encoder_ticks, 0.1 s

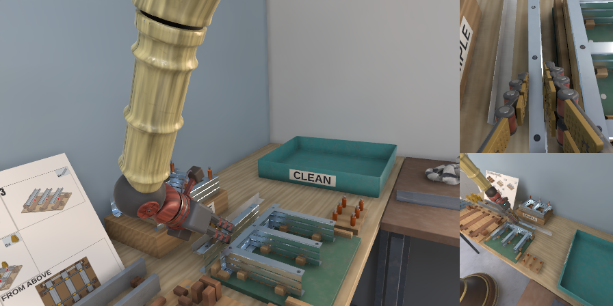R joints 26 56 5 92 -73 51 -35, 527 -466 46, -26 -70 -66, -94 34 1, 18. Torso joints 310. Base. Camera 341 145 431, 23 -93 -30, -97 -22 -7
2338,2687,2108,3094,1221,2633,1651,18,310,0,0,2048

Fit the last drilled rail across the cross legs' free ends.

2338,2679,2106,3097,1226,2634,1644,0,310,0,0,2048
